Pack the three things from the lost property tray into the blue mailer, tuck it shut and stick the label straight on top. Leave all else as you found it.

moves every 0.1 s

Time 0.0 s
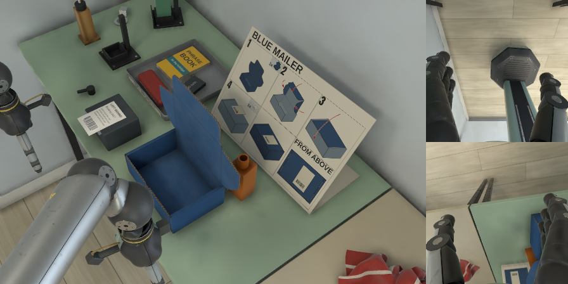C552 R467719342500600501450500586126t500425645i523574647m500574647r477574647e433636274 L384731425500600500551499414126t500576645i523426647m500426647r477426647e316639451

R499499499 L499499499
R499498499 L499498499
R499494499e501496502 L499494499e502495500
R499489500e501490502 L499489500e502490500
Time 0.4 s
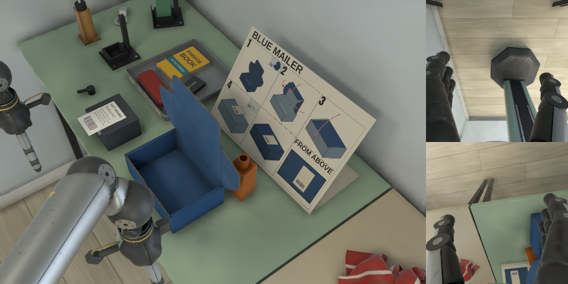C552 R467717342500600500450500586126t500425645i523574647m500574647r477574647e433635274 L384729425500600500551499414126t500576645i523426647m500426647r477426647e316638451

R499485500e501485502 L499485500e502485500
R499481499e501482502 L499481499e502482500
R499476499e500479502 L499476499e502479499
R499474499e499478503 L499474499e501478499
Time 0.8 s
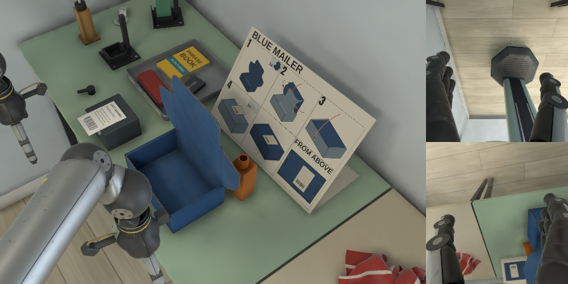C552 R467708342500600501450500586126t500425645i523574647m500574647r477574647e433627274 L384720425500600500551499414126t500576645i523426647m500426647r477426647e315631451

R499475499e499478503 L499475499e501478499
R499477500e500479503 L499477499e502479499
R499479500e501481502 L500479500e502480500
R499480499e502481502 L500480500e503480500
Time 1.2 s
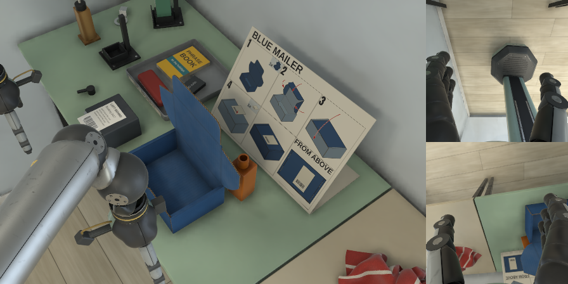C552 R467698342500600500450500586126t500425645i523574647m500574647r477574647e433618275 L384710425500600499551499414126t500576645i523426647m500426647r477426647e315621451

R500478499e501479502 L499478499e502479500
R499479499e501480502 L499478499e502479500
R499478499e501480502 L499478499e502479500
R499478499e500479502 L499478499e502479500
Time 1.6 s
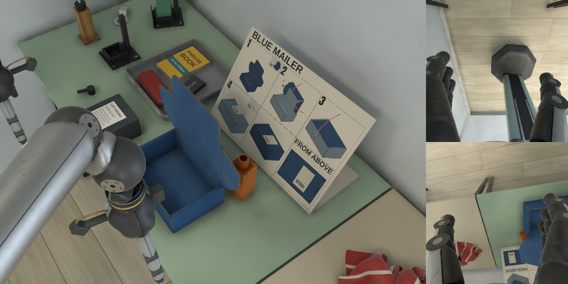C552 R467689342500600501450500586126t500425645i523574647m500574647r477574647e433609275 L384701425500600500551499414126t500576645i523426647m500426647r477426647e315612451

R499478499e500479503 L499479499e502479500
R499479499e501480503 L499479499e502479500
R499478500e501480502 L499478499e502479500
R499478500e501480502 L499478499e502479500
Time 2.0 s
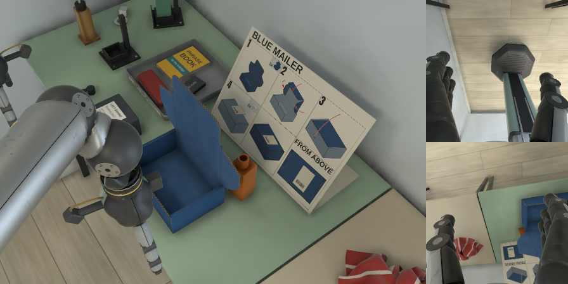C552 R467680342500600501450500586126t500425645i523574647m500574647r477574647e433599275 L384692425500600500551499414126t500576645i523426647m500426647r477426647e315603451

R499479499e501480502 L499479500e502479500
R499478499e501479502 L499478500e502479500
R499478499e501479502 L500478499e502479500
R499478499e500479503 L499477499e502479499
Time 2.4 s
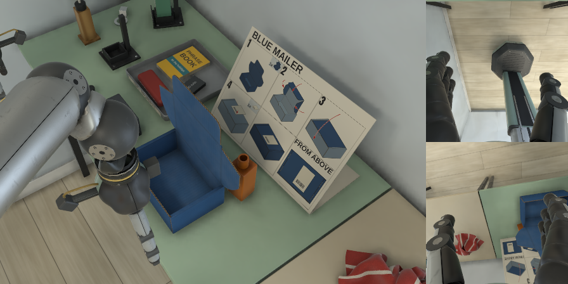C552 R467670342500600501450500586126t500425645i523574647m500574647r477574647e433590275 L384683425500600499551499414126t500576645i523426647m500426647r477426647e315593451

R499480499e501481502 L499480499e502480500
R499479499e501480502 L499479499e503479500
R499481499e502480502 L499481499e503480500
R499484499e502482502 L499484499e504481501
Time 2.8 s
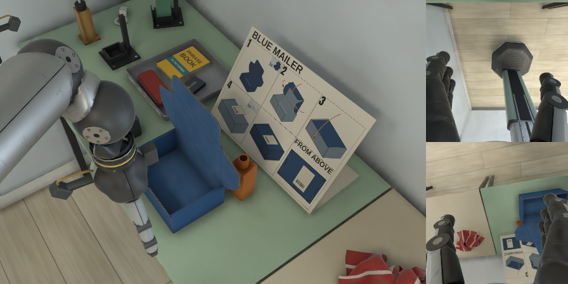C552 R467662342500600500450500586126t500425645i523574647m500574647r477574647e433581274 L384674425500600500551499414126t500576645i523426647m500426647r477426647e315585451

R499489499e502488502 L499489499e504487501
hold
hold
hold
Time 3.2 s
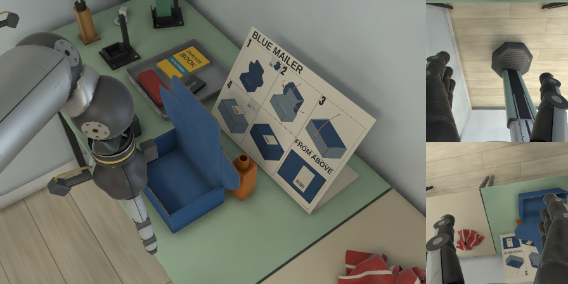C552 R467661342500600500450500586126t500425645i523574647m500574647r477574647e434578274 L384673425500600500551499414126t500576645i523426647m500426647r477426647e316581451

hold
hold
hold
B502500500
B508502500
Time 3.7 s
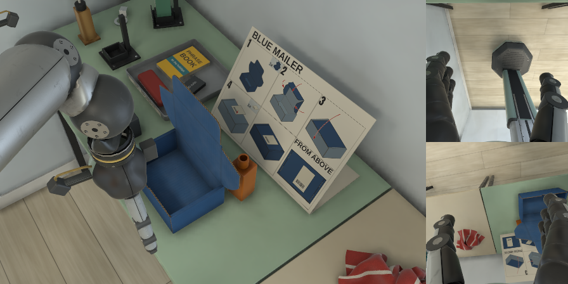C552 R467660342500600501450500586126t500425645i523574647m500574647r477574647e434578274 L384672425500600500551499414126t500576645i523426647m500426647r477426647e316581452

B516503499
R501500502 B524504499
B531506499
B537507499
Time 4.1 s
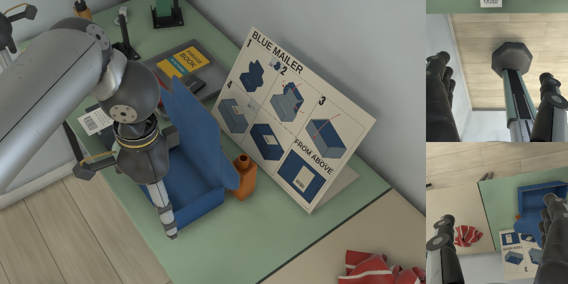C552 R476661349500600501450500587126t500425645i523574647m500574647r477574647e441578281 L394673432500600500550499414126t500576645i523426647m500426647r477426647e324581458

B543508498
B547509498
B549509498
B552509498
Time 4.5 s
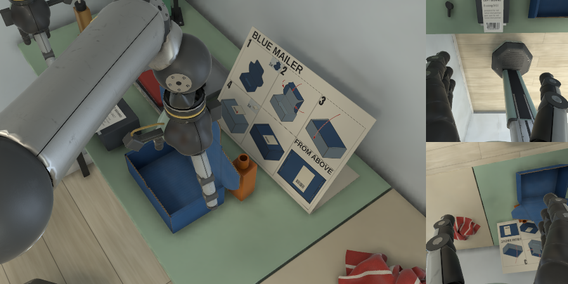C552 R492660362500600500451500587126t500425645i523574647m500574647r477574647e456578293 L410673446500600499550499413126t500576645i523426647m500426647r477426647e340581471

B554510498
B554510498
B553510498
B550509498
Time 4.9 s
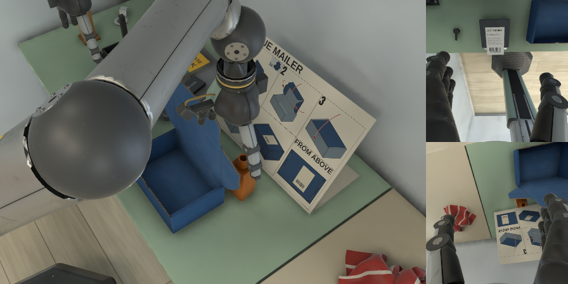C552 R511661377500600500451500587126t500425645i523574647m500574647r477574647e474578308 L429673461500600499549499413126t500576645i523426647m500426647r477426647e358581486

B548509498
B542508498
B538507498
B531506499
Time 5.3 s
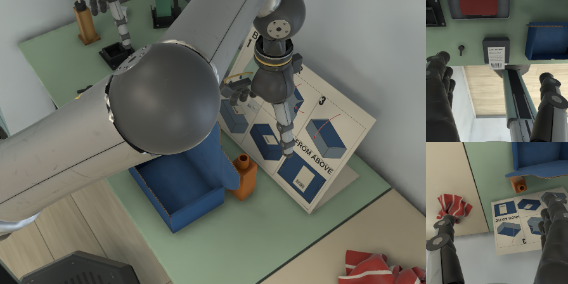C552 R525661387500600500452500587126t500425645i523574647m500574647r477574647e488578319 L443673472500600499549499413126t500576645i523426647m500426647r477426647e374581499

B525505500
B518503499
B510502499
hold
